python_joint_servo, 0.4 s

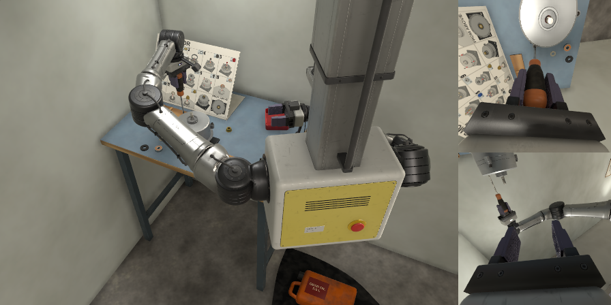R joints 47 28 -56 111 109 -33 -48, 452 60 1008, -2 100 0, -100 -2 0, 56. L joints 104 45 -97 64 97 -97 60, 636 398 1067, 0 0 -100, -65 76 0, 29. Torso joints 273. Base. Camera -666 278 1922, 72 -3 -69, -9 -100 -4
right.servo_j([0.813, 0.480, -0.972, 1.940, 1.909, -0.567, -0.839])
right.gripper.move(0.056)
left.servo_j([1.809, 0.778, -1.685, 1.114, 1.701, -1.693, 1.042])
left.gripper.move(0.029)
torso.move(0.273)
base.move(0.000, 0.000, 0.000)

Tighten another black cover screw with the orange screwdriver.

left.servo_j([1.791, 0.779, -1.655, 1.119, 1.684, -1.701, 0.087])
left.gripper.move(0.024)
